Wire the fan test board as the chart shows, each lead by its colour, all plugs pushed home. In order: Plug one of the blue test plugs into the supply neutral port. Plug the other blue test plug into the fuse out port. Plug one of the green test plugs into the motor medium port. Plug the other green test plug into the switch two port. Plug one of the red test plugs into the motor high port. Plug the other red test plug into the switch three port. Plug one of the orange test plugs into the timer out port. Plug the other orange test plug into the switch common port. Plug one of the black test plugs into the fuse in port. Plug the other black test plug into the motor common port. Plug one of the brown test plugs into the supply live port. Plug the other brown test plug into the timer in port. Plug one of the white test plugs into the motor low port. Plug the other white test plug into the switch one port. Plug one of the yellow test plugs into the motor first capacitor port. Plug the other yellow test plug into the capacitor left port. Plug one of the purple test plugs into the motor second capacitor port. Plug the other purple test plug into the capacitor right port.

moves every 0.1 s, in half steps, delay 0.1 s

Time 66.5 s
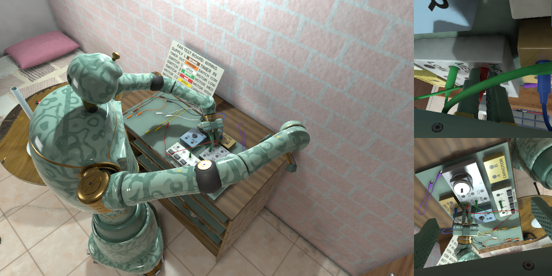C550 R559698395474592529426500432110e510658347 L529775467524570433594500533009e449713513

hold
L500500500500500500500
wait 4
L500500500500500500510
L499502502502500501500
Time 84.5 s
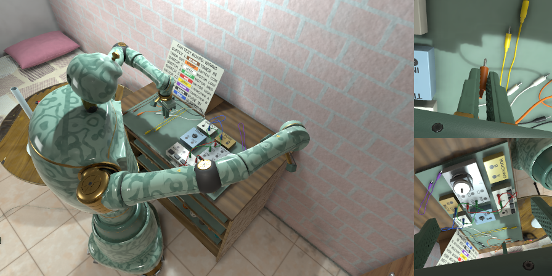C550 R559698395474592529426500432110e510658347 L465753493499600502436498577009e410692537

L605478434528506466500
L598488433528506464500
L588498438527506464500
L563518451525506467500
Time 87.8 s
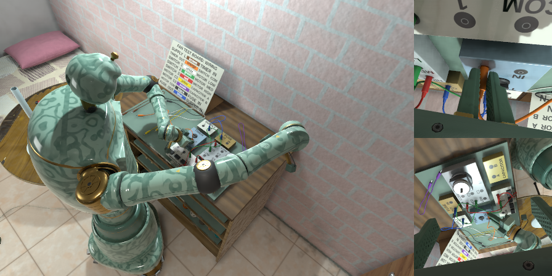C550 R559698395474592529426500432110e510658347 L498774471554574540443498582010e442719514

hold
L498500499
hold
hold
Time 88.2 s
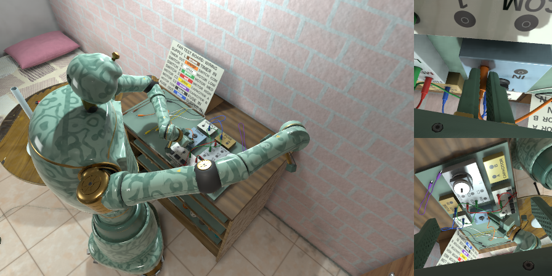C550 R559698395474592529426500432110e510658347 L498774471553576539443497582009e442719514

L496500498499500502510
hold
hold
hold
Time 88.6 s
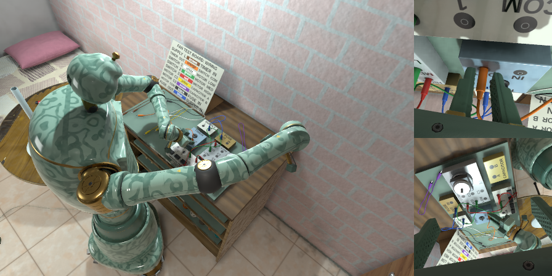C550 R559698395474592529426500432110e510658347 L498774471552576539443497582019e442719514

L498496499
L493486497
L486470492498502504500
L480448491495502507500
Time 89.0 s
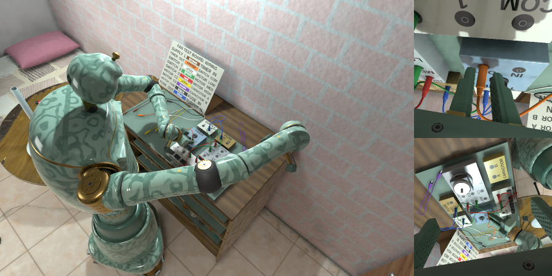C550 R559698395474592529426500432110e510658347 L497772470552576539443497582019e442719514

L476430496493504512500e501464522
L473416506487508520500e499442537
L466418523480512531500
L454440546476514540500
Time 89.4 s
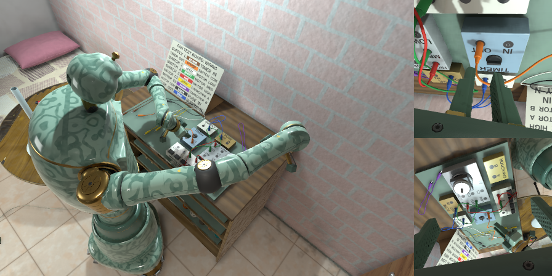C550 R559698395474592529426500432110e510658347 L492757470545584530447498585019e442712519

L442466564476516546500
L427494578475516548500
L414514583476516551500
L400528581475518552500
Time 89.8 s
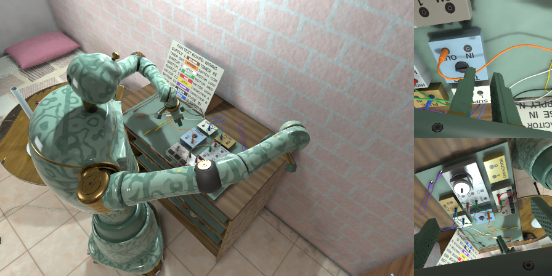C550 R559698395474592529426500432110e510658347 L478752484517598511458497591019e427699532

L392534578477518553500
L391536577482518553500
L392536578483518554500
L397536578485518555500
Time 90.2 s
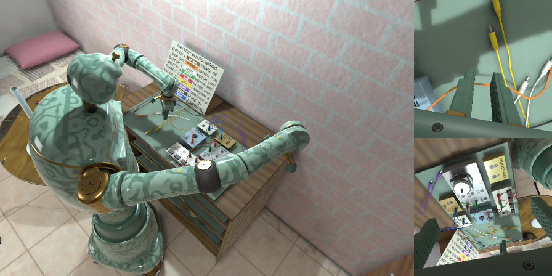C550 R559698395474592529426500432110e510658347 L457759499480598495471499596019e408693537

L398536580487516555500
L402536582489518556500
L413538576490518553500
L430546561493516547500
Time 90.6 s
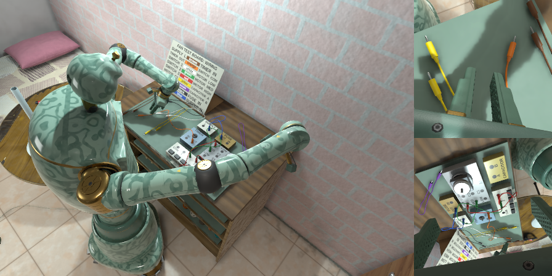C550 R559698395474592529426500432110e510658347 L437766516444582490483500599019e404692537

L451548542498512536500
L473540523500508524500
L489528510501506513500
hold
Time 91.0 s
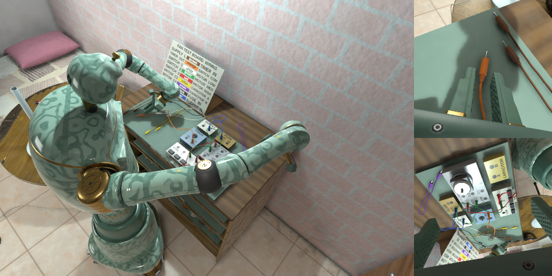C550 R559698395474592529426500432110e510658347 L428775523426567492490500599019e409699536

hold
L498500499
hold
L496502500
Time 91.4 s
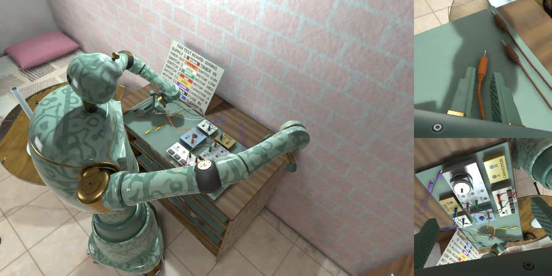C550 R559698395474592529426500432110e510658347 L428776524425566494491500600019e410700535

L487506499502500501500
L477512499501500503500
L467520497
L467524497499500502500
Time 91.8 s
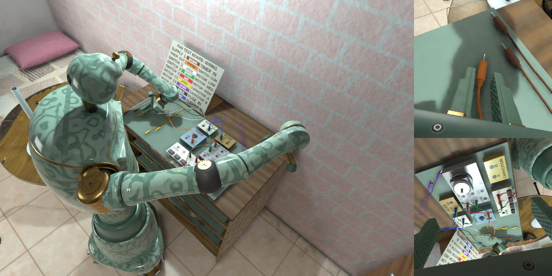C550 R559698395474592529426500432110e510658347 L425778523425565494491499600019e409700535

L477524499
L487520499
L496516498
L498510499
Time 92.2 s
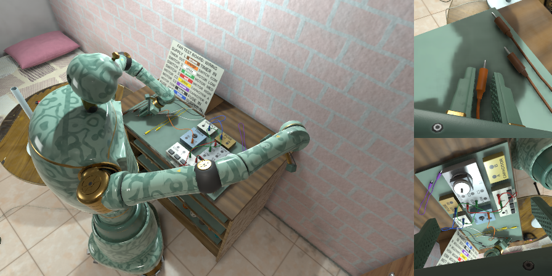C550 R559698395474592529426500432110e510658347 L420783523424565494491499600019e407702535

hold
hold
L500500500500500500480
hold
hold
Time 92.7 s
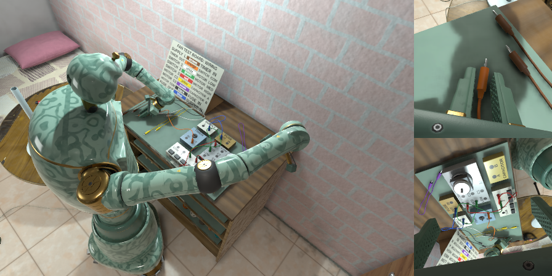C550 R559698395474592529426500432110e510658347 L420784523424565494491499600014e408703534

hold
hold
hold
hold
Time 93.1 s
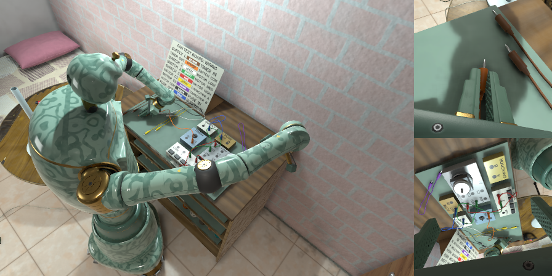C550 R559698395474592529426500432110e510658347 L420784523424565494491499600009e408703534

L501488498
L502474496501502498500
L508448491502508490500
L516428483502516481500
L531422468498526469500
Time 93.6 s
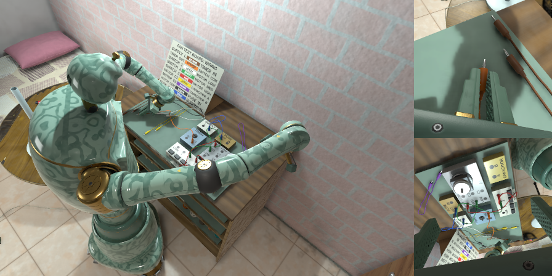C550 R559698395474592529426500432110e510658347 L421778522426567496494499600009e406699536

L549428451497534462500
L575440441492542453500
L598456435488546447500
L617464435482548445500
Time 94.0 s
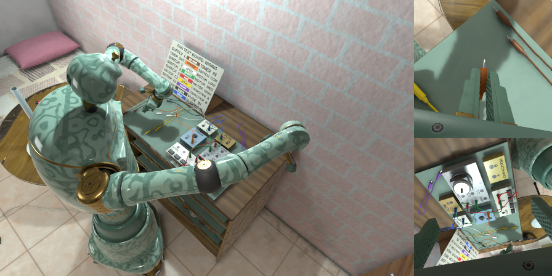C550 R559698395474592529426500432110e510658347 L431764513447584510517499599009e401691537

L629466433478548445500
L623466427475548448500
L611464415470548448500
L599462406465548450500
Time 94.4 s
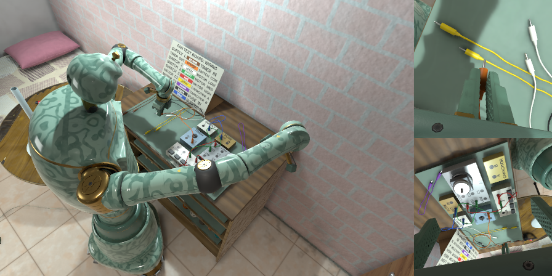C550 R559698395474592529426500432110e510658347 L456757499486599508550500587009e407693537

L593462401460548452500
L585470399455548457500
L572484403455546463500
L542512413457542468500
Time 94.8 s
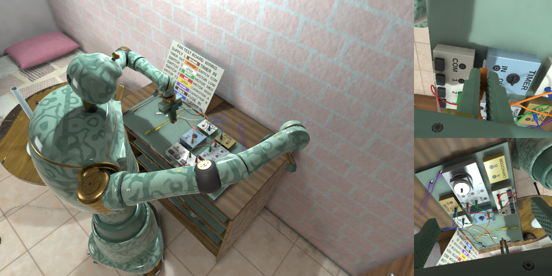C550 R559698395474592529426500432110e510658347 L475750480516597481576500565009e411697536

L514538428459538474500
L497562451465530481500
L493572471471524486500
L496572485481518489500
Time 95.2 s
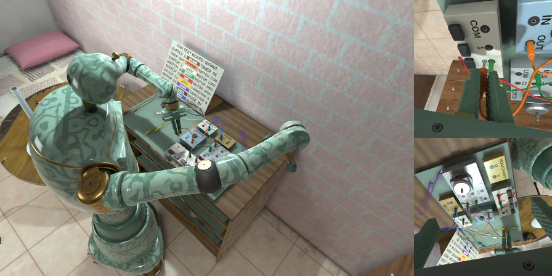C550 R559698395474592529426500432110e510658347 L480756465523583450591500542009e409705534

L499560493487510494500
L499540497
L498522499
L498510499
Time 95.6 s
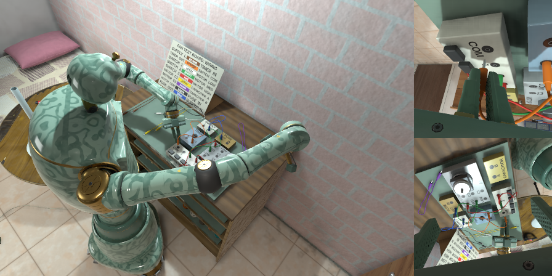C550 R559698395474592529426500432110e510658347 L480769463522576439594500533009e408711531

hold
L500500500
hold
hold
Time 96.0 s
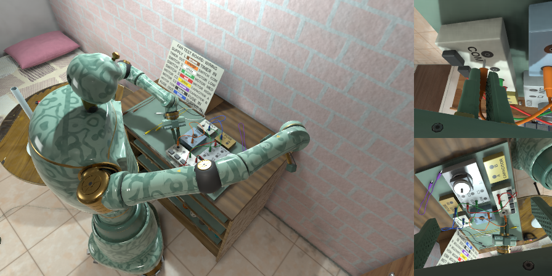C550 R559698395474592529426500432110e510658347 L480770463522577439594500533009e408711531

hold
L499502502
L501506503
L499510502
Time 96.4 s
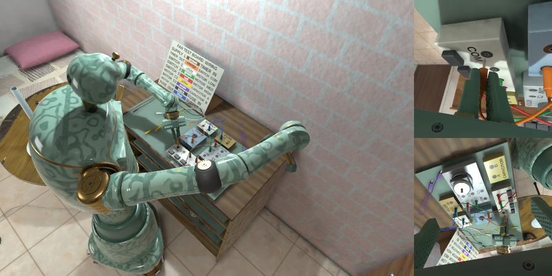C550 R559698395474592529426500432110e510658347 L480770463522577439594500533009e408712531

L500512500
L498512499
L500510500
L498512499
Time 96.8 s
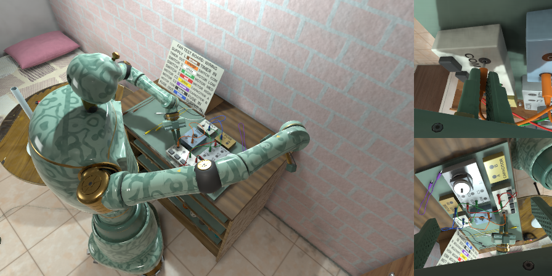C550 R559698395474592529426500432110e510658347 L480773463522576439594500533009e408713531

L498514499
L498516499
L498516499
L498520499
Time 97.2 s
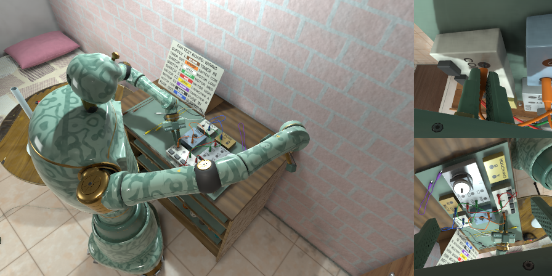C550 R559698395474592529426500432110e510658347 L480774463522576439594500534009e407713530

L498524499
L498528499
L498524499
L500500500502500501500
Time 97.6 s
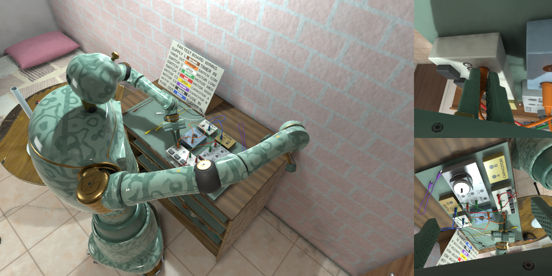C550 R559698395474592529426500432110e510658347 L480775463522575438594499533009e407714530

hold
hold
hold
hold
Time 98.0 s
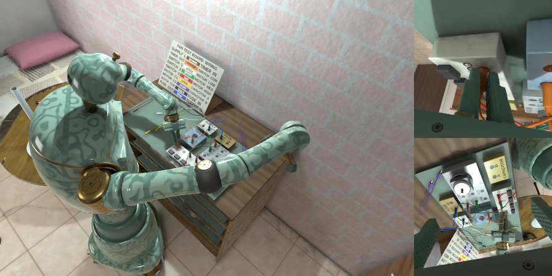C550 R559698395474592529426500432110e510659347 L480775463522576439594500533009e407714530

hold
L500500500502500501510
hold
hold
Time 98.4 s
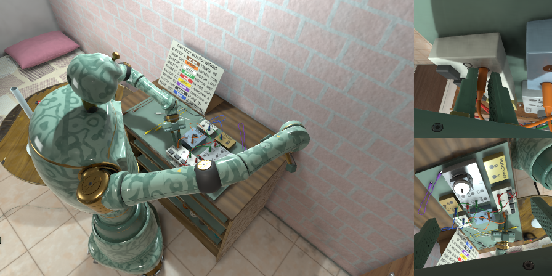C550 R559698395474592529426500432110e510658347 L480775463522576439594500533019e408714530

hold
L497496501
L495488507
L494472513502500501500
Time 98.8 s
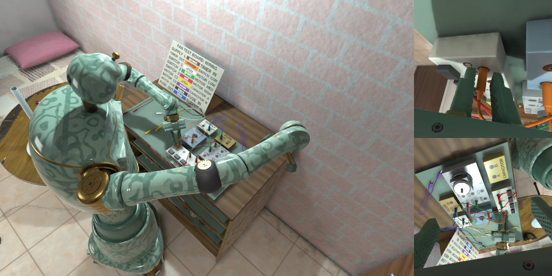C550 R559698395474592529426500432110e510658347 L480775463522576439594500533019e408714530

L493452521506498502500
L491432527513492506500
L489414530522486509500
L488414538531480513500
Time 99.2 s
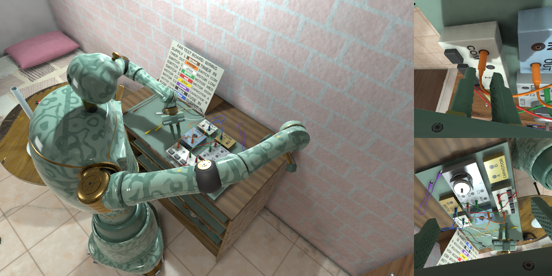C550 R559698395474592529426500432110e510658347 L478764468522581446593500537019e406707533

L485434561538476518500
L481462585540472524500
L475494609541470526500
L471518623542470529500
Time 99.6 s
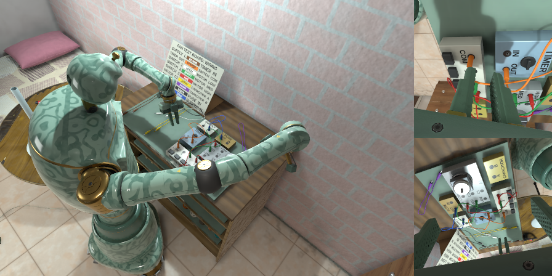C550 R559698395474592529426500432110e510658347 L475752482518595473584500554019e405697536

L471528629541472531500
L471530629540472534500
L469530628537470536500
L468530625534470537500
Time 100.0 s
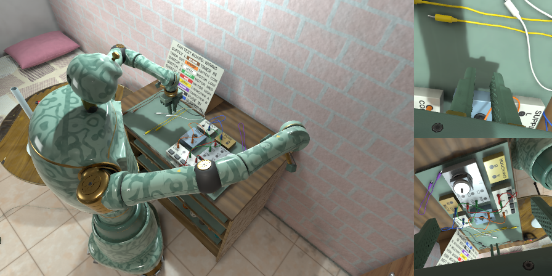C550 R559698395474592529426500432110e510658347 L469757508499600502572500570019e405694537

L466528625534472538500
L466528625532472542500
L467526623529470543500
L466526620528472542500
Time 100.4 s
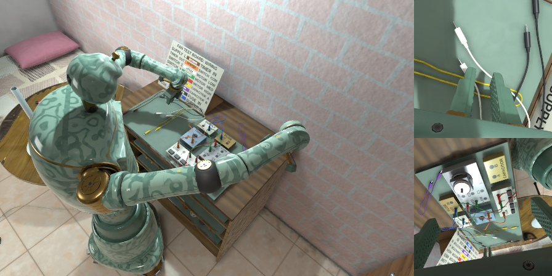C550 R559698395474592529426500432110e510658347 L462763534469593520555500583019e409696536

L467528617525472543500
L470532605522474544500
L477538584518476538500
L481542559514482532500
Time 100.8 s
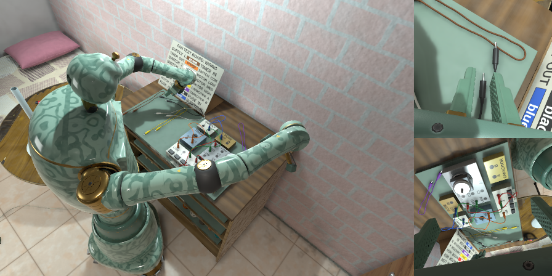C550 R559698395474592529426500432110e510658347 L456769557439575524537500593019e422701533

L488540532510488522500
L494530513505494513500
hold
hold
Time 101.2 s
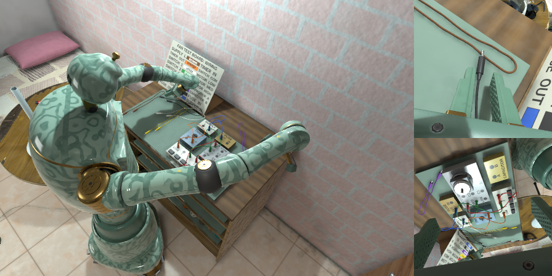C550 R559698395474592529426500432110e510658347 L455775564427565522529500596019e435709524

hold
L488506502
L479512504500498500500
L469518506
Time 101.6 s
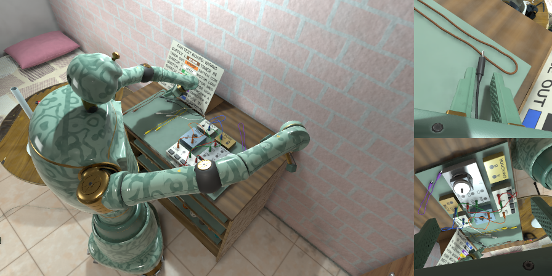C550 R559698395474592529426500432110e510658347 L453776564427564523529499596019e435710524

L465522507500498500500
L470524504
L481522505502498501500
L493518501
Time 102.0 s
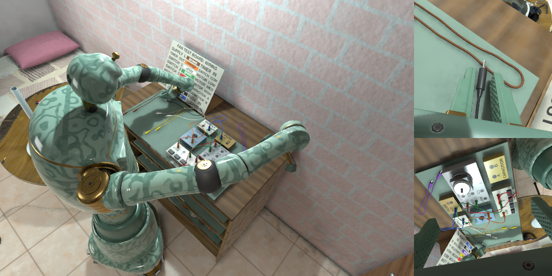C550 R559698395474592529426500432110e510658347 L447781566427564522528499596019e431711525

L498514499
hold
hold
L500500500500500500481
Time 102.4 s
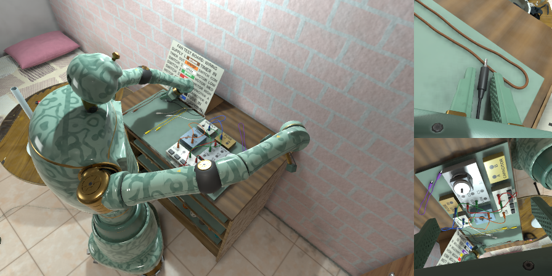C550 R559698395474592529426500432110e510658347 L447783566426564522527499596019e432713524

hold
hold
hold
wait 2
L500490500499500497500
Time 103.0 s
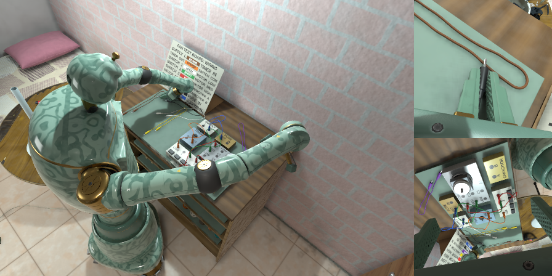C550 R559698395474592529426500432110e510658347 L447783566426564522527499596009e432713524

L501474498500500496500
L506448492498496490500
L517426481495492482500
L534418467492488473500
